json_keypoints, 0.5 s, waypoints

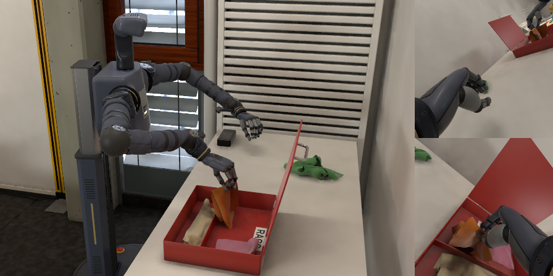R 470 -336 937, 21 -4 -98, 96 -20 21, 0, tips 15 38 124, 20 53 125, 4 52 125, -12 48 122, -27 88 110. L 572 218 903, 25 -53 -81, -50 64 -58, 18, tips 15 -30 124, 21 -63 126, 4 -63 125, -12 -64 122, -28 -66 109. Base. Camera 482 -1882 1747, -5 92 -38, 100 6 0
{"right": {"points": [445.5, -331.3, 1054.7, 460.7, -334.4, 935.2, 479.9, -338.3, 939.4], "thumb": [15.3, 37.9, 123.6], "index": [19.8, 53.0, 125.4], "middle": [3.6, 52.5, 124.7], "ring": [-12.4, 47.6, 122.1], "little": [-27.3, 87.6, 109.7]}, "left": {"points": [541.4, 282.4, 1000.0, 562.3, 230.4, 892.3, 581.3, 206.3, 914.1], "thumb": [14.9, -30.4, 124.4], "index": [20.7, -63.0, 125.9], "middle": [4.1, -63.0, 125.0], "ring": [-12.4, -63.9, 121.6], "little": [-27.6, -65.9, 109.5]}, "base": [0.0, 0.0, 0.000]}

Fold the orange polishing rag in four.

{"right": {"points": [473.2, -336.3, 1034.9, 488.2, -339.3, 915.5, 507.4, -343.2, 919.7], "thumb": [17.8, 58.1, 115.5], "index": [19.8, 39.8, 119.1], "middle": [4.3, 46.4, 121.7], "ring": [-12.4, 47.3, 122.1], "little": [-27.0, 89.1, 109.6]}, "left": {"points": [541.9, 282.5, 999.1, 562.7, 230.6, 891.2, 581.9, 206.2, 913.4], "thumb": [14.7, -29.8, 124.4], "index": [20.8, -63.4, 126.1], "middle": [4.1, -63.0, 125.1], "ring": [-12.2, -64.8, 121.6], "little": [-27.6, -65.8, 109.4]}}
